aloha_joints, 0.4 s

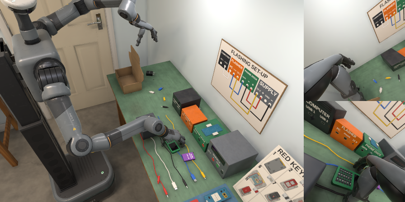R joints -6 47 -10 95 23 -49 37, 521 -473 16, 0 -1 -100, 95 -31 0, 84, tips 17 -4 123, 28 96 124, 6 97 124, -17 97 121. L joints 98 42 -69 79 -109 82 -121, 613 -32 410, 0 0 -100, -100 0 0, 96, tips 17 13 122, 29 -106 123, 6 -107 125, -18 -107 121. Torso joints 722. Base. Camera 83 -1023 990, 36 63 -68, 87 -50 0
[1.719, 0.726, -1.196, 1.386, -1.902, 1.432, -2.105, 1.00, 0.017, 0.013, 0.122, 0.029, -0.106, 0.123, 0.006, -0.107, 0.125, -0.018, -0.107, 0.121, -0.100, 0.823, -0.182, 1.662, 0.402, -0.856, 0.654, 0.87, 0.017, -0.004, 0.123, 0.028, 0.096, 0.124, 0.006, 0.097, 0.124, -0.017, 0.097, 0.121, 0.722, 0.000, 0.000, 0.000]

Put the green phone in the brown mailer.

[1.719, 0.726, -1.196, 1.386, -1.902, 1.432, -2.105, 1.00, 0.017, 0.013, 0.122, 0.029, -0.106, 0.123, 0.006, -0.107, 0.125, -0.018, -0.107, 0.121, -0.102, 0.828, -0.178, 1.671, 0.409, -0.865, 0.653, 0.78, 0.017, 0.003, 0.123, 0.028, 0.089, 0.124, 0.006, 0.091, 0.124, -0.017, 0.092, 0.121, 0.722, 0.000, 0.000, 0.000]
